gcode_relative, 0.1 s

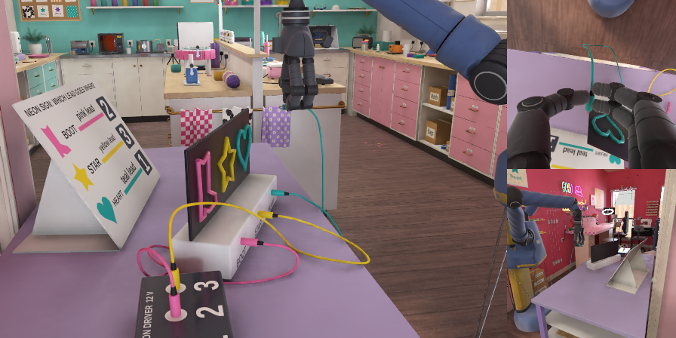R 624 -419 204, -1 -1 -100, 38 92 -1, 2, tips 0 -14 158, 15 9 160, -15 11 161. Base. Camera 1328 369 391, -57 -77 -30, -80 60 -1

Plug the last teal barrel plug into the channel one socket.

G91 G1 X-0.3 Y1.7 Z0.8 A0.0 B0.0 C0.0 S0.0
